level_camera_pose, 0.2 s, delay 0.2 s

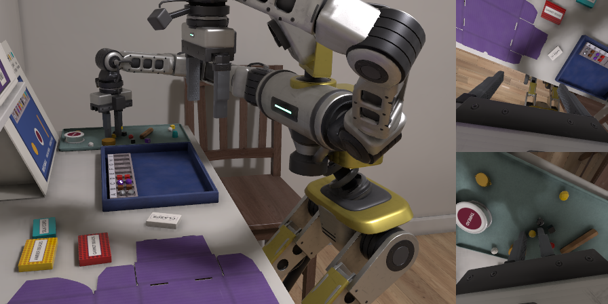R -321 434 1404, 0 100 0, 68 0 74, 24. L -31 193 810, 0 100 0, -40 0 92, 110. Base. Camera 456, 1 33 95, 100 -2 0
R420609601500600500568500574024 L492548453500600500460500592110 B500500500

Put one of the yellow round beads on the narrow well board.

R420609601500600500568500574000
